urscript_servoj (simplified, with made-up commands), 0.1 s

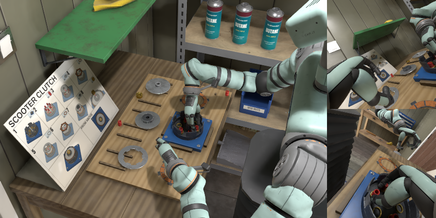R joints 25 29 -15 100 117 -119 -1, 379 -150 62, -30 7 -95, 12 99 3, 11, tips 13 22 104, 13 55 106, 6 37 56. L joints 23 47 -48 123 4 -31 73, 430 51 115, 36 -54 -76, -71 36 -60, 19, tips 14 -18 90, 14 -62 91, 5 -37 63. Torso joints 276. Base. Camera 155 795 1043, 26 -69 -68, -94 -35 0
right: servoj([0.4349, 0.5093, -0.2576, 1.7477, 2.0388, -2.0759, -0.0200])
right: rq_move(220)
right: set_thumb([0.013, 0.022, 0.104])
right: set_index([0.013, 0.055, 0.106])
right: set_middle([0.006, 0.037, 0.056])
left: servoj([0.4070, 0.8169, -0.8424, 2.1398, 0.0647, -0.5489, 1.2758])
left: rq_move(195)
left: set_thumb([0.014, -0.018, 0.090])
left: set_index([0.014, -0.062, 0.091])
left: set_middle([0.005, -0.037, 0.063])
set_torso([0.276])
set_base([0.000, 0.000, 0.0000])

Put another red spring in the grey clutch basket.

right: servoj([0.4535, 0.5559, -0.2589, 1.7968, 2.0816, -2.0630, 0.0437])
right: rq_move(211)
right: set_thumb([0.012, 0.020, 0.104])
right: set_index([0.012, 0.059, 0.106])
right: set_middle([0.006, 0.036, 0.060])
left: rq_move(193)
left: set_thumb([0.014, -0.017, 0.090])
left: set_middle([0.004, -0.037, 0.062])
set_base([0.000, 0.000, -0.0002])
